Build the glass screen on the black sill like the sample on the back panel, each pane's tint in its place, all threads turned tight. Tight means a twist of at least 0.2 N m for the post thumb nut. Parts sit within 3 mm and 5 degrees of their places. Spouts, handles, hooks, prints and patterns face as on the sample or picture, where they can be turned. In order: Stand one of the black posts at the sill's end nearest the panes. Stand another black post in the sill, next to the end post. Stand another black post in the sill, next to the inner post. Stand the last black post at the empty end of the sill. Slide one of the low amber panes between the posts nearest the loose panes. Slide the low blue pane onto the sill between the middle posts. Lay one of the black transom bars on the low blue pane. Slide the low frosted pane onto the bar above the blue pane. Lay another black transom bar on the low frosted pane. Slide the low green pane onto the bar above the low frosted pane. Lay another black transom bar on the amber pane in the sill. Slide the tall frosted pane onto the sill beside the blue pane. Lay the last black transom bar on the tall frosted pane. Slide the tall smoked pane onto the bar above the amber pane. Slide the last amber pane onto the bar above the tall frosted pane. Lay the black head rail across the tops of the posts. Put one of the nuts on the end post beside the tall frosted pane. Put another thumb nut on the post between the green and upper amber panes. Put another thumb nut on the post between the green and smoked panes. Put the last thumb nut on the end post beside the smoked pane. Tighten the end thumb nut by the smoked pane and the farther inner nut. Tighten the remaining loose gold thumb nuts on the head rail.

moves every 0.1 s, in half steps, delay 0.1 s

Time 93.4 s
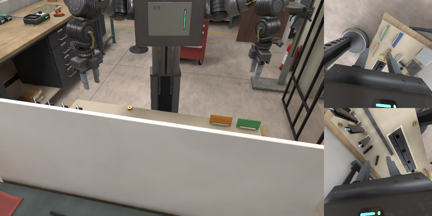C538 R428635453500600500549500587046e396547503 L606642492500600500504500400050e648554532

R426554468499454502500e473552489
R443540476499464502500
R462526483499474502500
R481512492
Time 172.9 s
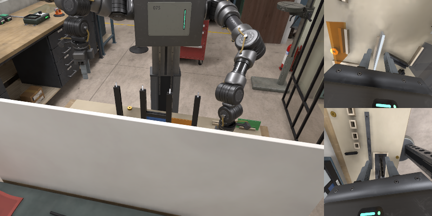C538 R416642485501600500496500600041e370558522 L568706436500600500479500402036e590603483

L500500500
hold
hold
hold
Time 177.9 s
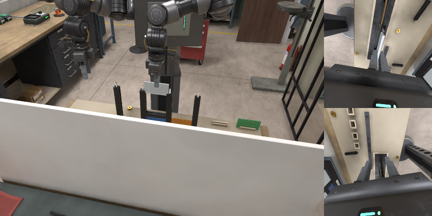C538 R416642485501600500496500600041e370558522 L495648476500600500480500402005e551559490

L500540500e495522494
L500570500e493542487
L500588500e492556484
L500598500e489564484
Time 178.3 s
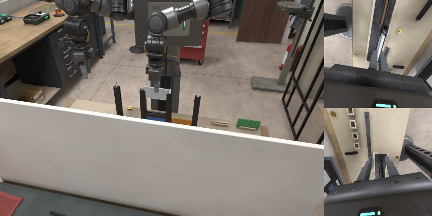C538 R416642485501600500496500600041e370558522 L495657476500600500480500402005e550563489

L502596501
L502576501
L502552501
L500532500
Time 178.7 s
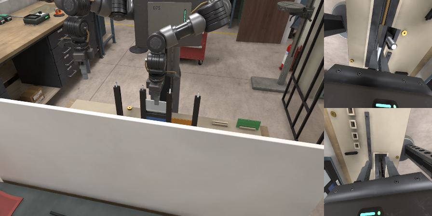C538 R416642485501600500496500600041e370558522 L495674476500600500480500402005e548575486

L500524500
hold
hold
hold
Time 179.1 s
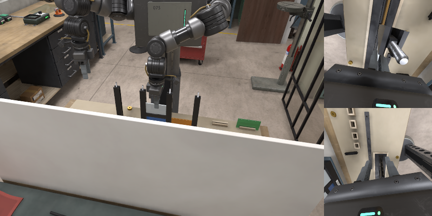C538 R416642485500600500496500600041e370558522 L495677476500600500480500402005e548579486

L502504501500500500520
hold
hold
L500502500
hold
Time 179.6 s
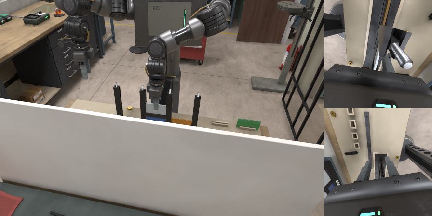C538 R416642485501600500496500600041e370558522 L495678476500600500479500402025e548579486

hold
R501506496499506502503 L500490500
R504518482499514502500 L500472500
R507538465500530500500 L500446500
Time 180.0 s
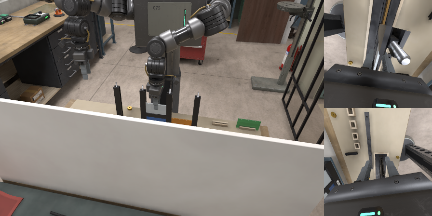C538 R416643485500600500499500600044e370558522 L494677476500600500479500402025e548579486

R512558446500544500500 L503420500
R513574431500558500500 L503398500
R515584423500564500500 L506386499e518416519
R516586421500568500500 L518384504500498500500e530414521
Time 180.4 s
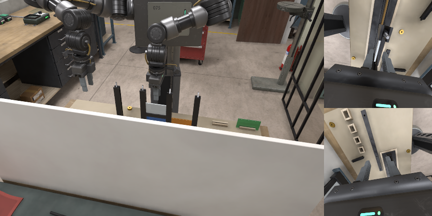C538 R418654474500600500528500596044e374563513 L495661476500600500479500402025e550570487

R516586421498568499500 L536392505e546422518
R517586420497570500500 L564418512500496500515e571442510
R517588417497570500500 L596456514501494498500e596464501
R518588415499570502500 L616486517503492500500e612482499
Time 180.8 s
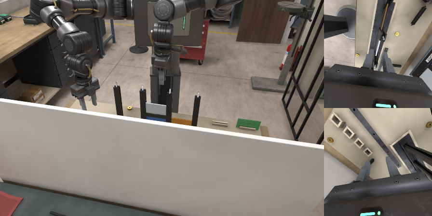C538 R421670459500600500567500574044e383572501 L503643477500600499481499402025e558555490

R517588417500570500500 L625500516503492500500
R518588418498570499500 L622502516500492500500
R517588420497568500500 L619500519500492500500
R515586423497566500500e579576457 L618500521500492500500
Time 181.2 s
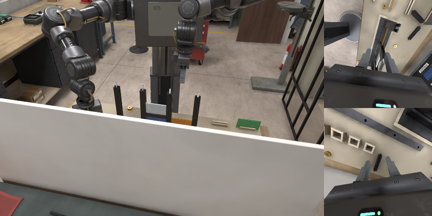C538 R424687443500600501593500537044e394586490 L526642480500600499487499401040e580553490

R514580427499564502500 L619500519501494498500
R512566436497554500500 L620500518501494498500
R511550453498540499500 L620500518501492498500e609500542
R505530471498524499500 L619500519500492500500e604488556
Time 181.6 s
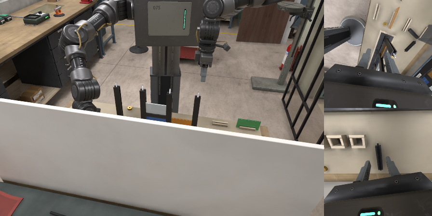C538 R426702430500600501600500499044e410600483 L549642484500600500491500400040e603553495

L616500520500492500500e599482565
L618498521500494500500e598492569
L618498521501494498500e598508569
L620500518501492498500e596518572
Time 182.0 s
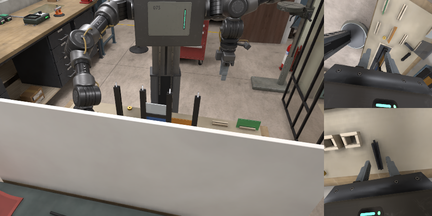C538 R427704428500600500600500491044e416605481 L571642487499600500496500400040e623551507

R501500498 L622502516501492498500e592522577
L619500517500492500500e584522581
L610500518500494500500
L592500516498494499500
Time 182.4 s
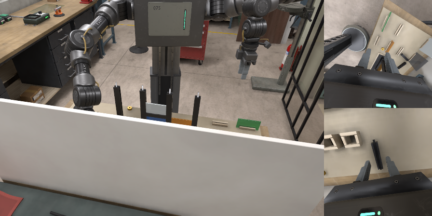C538 R427705428500600500600500491044e416605481 L594642490499600500501500400040e641555521

L567500512500496497500
L539500505e518502526
L517498501501498498500e506496512
L504498498e499492504
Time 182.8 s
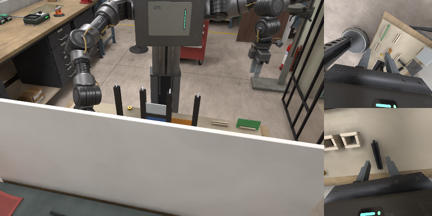C538 R427704428500600500600500491044e416605481 L606642492500600500503500400040e650559531

hold
hold
R500512500500502500500
R498528499
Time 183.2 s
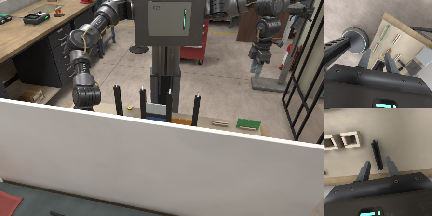C538 R427705428500600500600500491044e416605481 L606642492500600500504500400040e650558532

R498544499500502500500
R498546499499502502500
R500542500
R500530500499500502460
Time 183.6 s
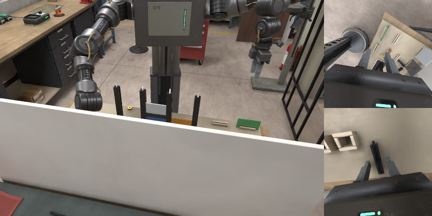C538 R427712427500600500599500490044e419611481 L606642492500600500504500400040e650558532

R500516500500500500460
R502508501500500500460
R500502500500500500470
hold
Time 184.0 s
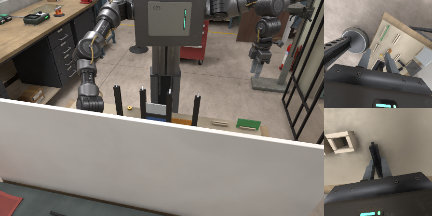C538 R427715427500600500599500490020e422614481 L606642492500600500504500400040e650558532

hold
R500496500
R502482501
R505460504500496500500
R521434516500486500500
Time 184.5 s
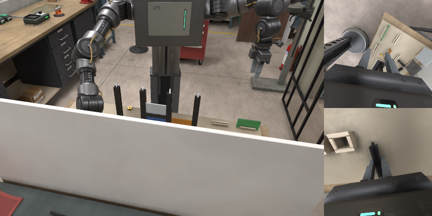C538 R427714427500600500600500490019e421614481 L606642492500600500504500400040e650558532

R539416531500474500500e452420500
R558406546500464500500e455410503
R566406552501458498500e468414503
R572408554503456500500e483424502
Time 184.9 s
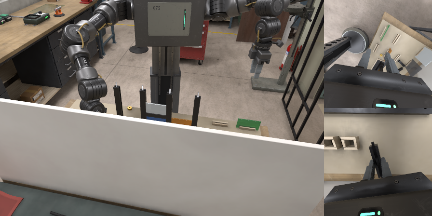C538 R435698433500600499600501508019e412600482 L606642492500600500504500400040e650558532

R573408552503454500500e496424502
R575410553502452501500
R574410555500452500500
R575410556501452498500
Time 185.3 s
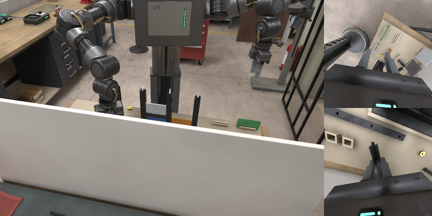C538 R448681443499600499593501537019e410586483 L606642492500600500504500400040e650558532

R574410555503454500500
R574410555503454500500
R574410555502454501500e538432504
R574410555500452500500e539428508
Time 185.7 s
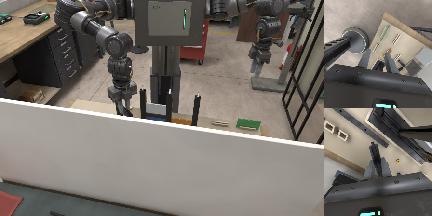C538 R462664453500600499578500563019e413574483 L606642492500600500504500400040e650558532

R575412553500452500500e545426510
R578416556503452500500e555416515
R579424559503450500500e560420517
R583448562502448501500e564442512
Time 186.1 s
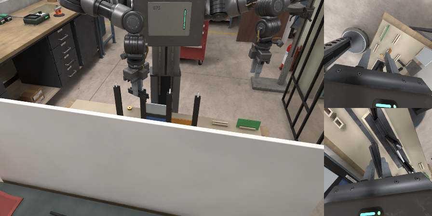C538 R477648464500600500554500584019e421559485 L606642492500600500504500400040e650558532

R583476562500448500500e566470503
R572494551500456500500e560486498
R550498534501468498500e541492499
R526500518501482498500
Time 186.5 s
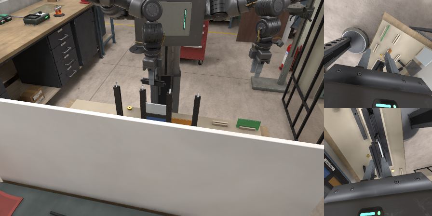C538 R491643474499600499525501597019e434551486 L606642492500600500504500400040e650558532

hold
hold
hold
hold
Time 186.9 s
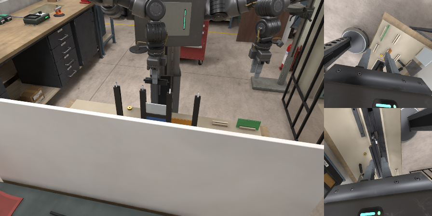C538 R493643476500600500520500598019e436551486 L606642492500600500504500400040e650558532

R500504500500500497500
R500510500499500494500
R499516502498502493500
R497518500498502493500
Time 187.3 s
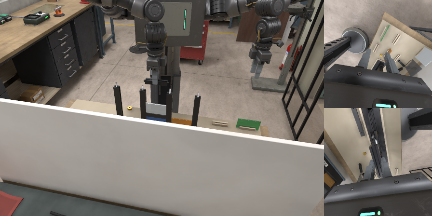C538 R493644476502600500520500598019e435552486 L606642492500600500504500400040e650558532

R499524502499500489500
R500530500498500486500
R500532500499500489500
R500530500498500493500
